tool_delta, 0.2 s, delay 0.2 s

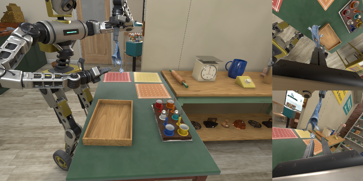R -153 299 813, 64 -1 77, 60 -61 -52, 25. L -117 141 933, -8 95 -30, 57 -20 -79, 2. Base. Camera 543, 2 46 89, 100 -4 0

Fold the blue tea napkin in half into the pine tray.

R506494519486509476500 L500500500500500500498 B500500500
